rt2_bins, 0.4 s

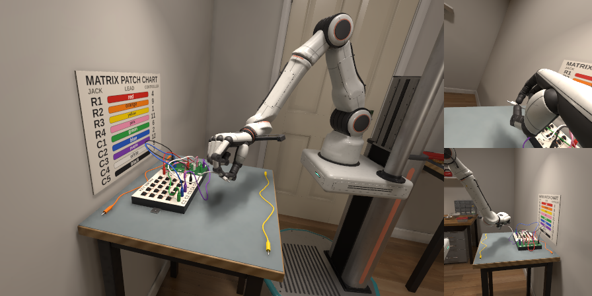R 581 325 120, 24 59 -77, 63 52 58, 0, tips 25 53 154, 26 77 156, 9 64 89, -15 61 80, -31 60 72. Base. Camera 587 861 413, 0 -94 -34, -100 -3 9

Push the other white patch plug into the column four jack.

0 144 115 151 110 69 89 255 128 128 128 128 128 128 128 128 128 128 128 128 128 128 128 128 128 128
